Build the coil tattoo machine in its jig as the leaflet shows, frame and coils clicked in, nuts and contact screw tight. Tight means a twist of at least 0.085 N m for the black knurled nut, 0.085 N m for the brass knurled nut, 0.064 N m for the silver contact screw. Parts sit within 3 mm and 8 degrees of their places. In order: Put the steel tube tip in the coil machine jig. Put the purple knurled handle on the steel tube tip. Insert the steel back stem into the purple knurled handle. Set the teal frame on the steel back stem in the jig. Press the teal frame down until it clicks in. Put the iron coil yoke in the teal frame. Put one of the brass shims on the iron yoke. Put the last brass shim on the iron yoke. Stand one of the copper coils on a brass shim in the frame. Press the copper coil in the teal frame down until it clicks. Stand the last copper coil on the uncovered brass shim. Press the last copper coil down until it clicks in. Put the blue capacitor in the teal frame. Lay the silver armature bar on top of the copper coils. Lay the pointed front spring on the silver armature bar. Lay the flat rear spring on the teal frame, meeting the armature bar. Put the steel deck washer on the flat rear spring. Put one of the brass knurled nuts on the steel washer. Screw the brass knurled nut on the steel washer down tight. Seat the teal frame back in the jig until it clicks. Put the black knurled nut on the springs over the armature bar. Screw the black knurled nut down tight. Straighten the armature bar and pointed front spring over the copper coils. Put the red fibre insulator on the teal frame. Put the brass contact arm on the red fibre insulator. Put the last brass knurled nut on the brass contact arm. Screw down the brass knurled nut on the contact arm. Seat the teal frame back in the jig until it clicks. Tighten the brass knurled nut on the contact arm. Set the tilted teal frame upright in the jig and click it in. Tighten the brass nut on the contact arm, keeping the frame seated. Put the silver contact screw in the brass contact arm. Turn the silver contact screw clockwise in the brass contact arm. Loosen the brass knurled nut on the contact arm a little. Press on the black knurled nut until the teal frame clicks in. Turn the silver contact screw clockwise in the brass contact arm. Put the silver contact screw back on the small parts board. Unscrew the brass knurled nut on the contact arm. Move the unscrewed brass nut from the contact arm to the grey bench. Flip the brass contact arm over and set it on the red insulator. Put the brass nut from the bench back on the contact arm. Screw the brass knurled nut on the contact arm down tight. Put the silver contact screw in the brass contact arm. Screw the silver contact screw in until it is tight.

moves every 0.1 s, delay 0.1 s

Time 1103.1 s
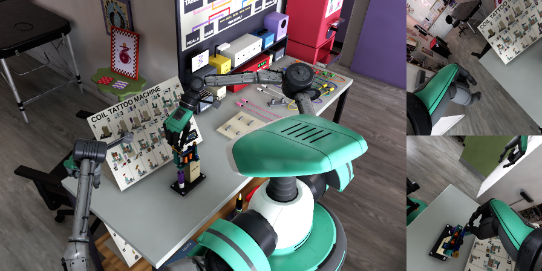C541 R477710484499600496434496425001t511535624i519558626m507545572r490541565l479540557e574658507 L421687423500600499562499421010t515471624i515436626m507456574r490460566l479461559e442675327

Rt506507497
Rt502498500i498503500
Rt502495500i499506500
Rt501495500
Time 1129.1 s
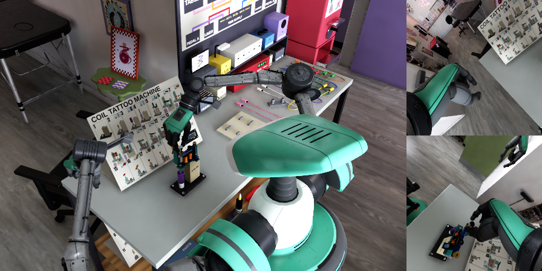C541 R477710484499600496434496425009t510530624i521563626m507545572r490541565l479540557e574658507 L421687422500600499562499421010t515471624i515436626m507456574r490460566l479461559e442675327

Rt495507499i504493499
Rt503508499i499492499
Rt507509499i495491498
Rt508506500
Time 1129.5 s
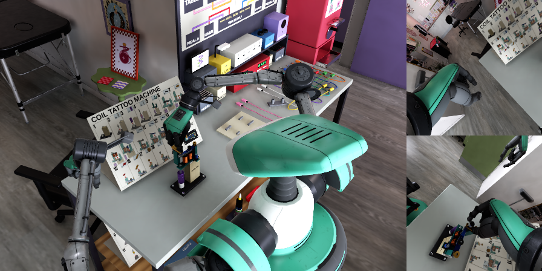C541 R478710484499600496434496425000t504538624i527554625m507545572r490541565l479540557e574658507 L421687423500600499562499421010t515471624i515436626m507456574r490460566l479461559e442675327

hold
Rt507504499i496496498
Rt508504498
Ri495495498
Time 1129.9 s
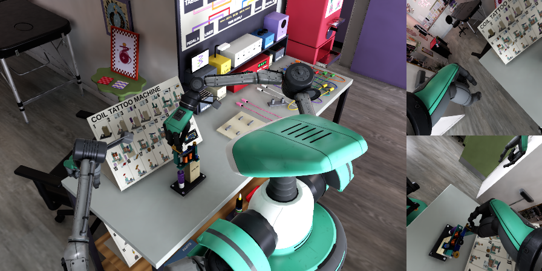C541 R477710484499600496434496425000t506537624i524556626m507545572r490541565l479540557e574658507 L421687422500600499562499421010t515471624i515436626m507456574r490460566l479461559e442675327

Rt508505498i496495498
Rt508506498i496494498
Rt508507497i497494497
Ri498493497
